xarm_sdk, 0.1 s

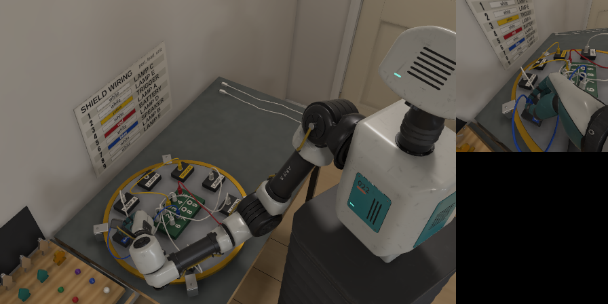R 446 -486 87, 42 -62 -66, -82 -57 2, 0, tips 15 35 124, 16 56 125, 7 45 62, -10 43 56, -22 42 51. Base. Camera 580 272 1142, -38 -58 -72, -83 55 0
arm.set_servo_cartesian([446.2, -486.2, 86.8, 178.7, -48.9, -54.0])
arm.set_gripper_position(2)
arm.move_thumb(15.1, 35.3, 123.9)
arm.move_index(16.1, 55.9, 125.3)
arm.move_middle(6.6, 45.1, 62.4)
arm.move_ring(-10.0, 43.2, 55.8)
arm.move_little(-21.9, 41.7, 50.7)
base.move(0.0, 0.0, 0.0)

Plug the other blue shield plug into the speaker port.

arm.set_servo_cartesian([445.8, -485.7, 82.4, 178.7, -48.4, -54.0])
arm.set_gripper_position(0)
arm.move_thumb(17.8, 60.1, 113.9)
arm.move_index(20.9, 31.6, 114.1)
arm.move_middle(6.6, 44.8, 62.7)
arm.move_ring(-10.2, 43.5, 55.7)
arm.move_little(-21.1, 40.9, 51.4)
base.move(0.1, 0.0, 0.0)
